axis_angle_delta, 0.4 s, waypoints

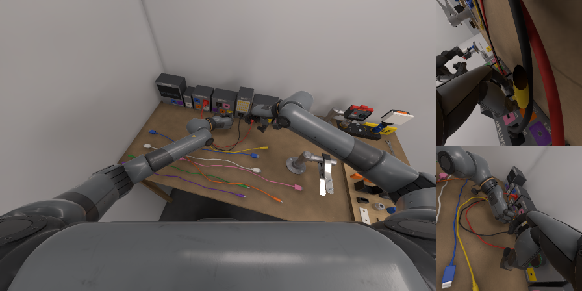R 548 -165 921, 2 6 -100, 71 70 6, 19, tips 17 22 108, 26 71 109, 6 44 75, -13 40 67. L 663 -49 867, 94 -25 -24, 28 95 13, 5, tips 24 -25 124, 25 -59 122, 6 -35 76, -12 -33 68. Base. Head 0 58. Camera 117 1 1441, 53 0 -85, 0 -100 0

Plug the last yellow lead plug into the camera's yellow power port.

right position: 0.1 -0.1 -0.1; rotation: 0.48 0.87 0.04 0.1; gripper: 1.9; thumb: 0.0 0.0 0.0; index: 0.0 0.1 0.0; middle: 0.0 0.0 0.0; ring: 0.0 0.0 0.0
left position: 0.2 -0.2 -0.1; gripper: 1.5; thumb: 0.0 0.1 0.0; index: 0.1 -1.7 0.3; middle: 0.0 -0.1 0.0; ring: 0.0 0.0 -0.1
base: 0.0 0.0 -0.1
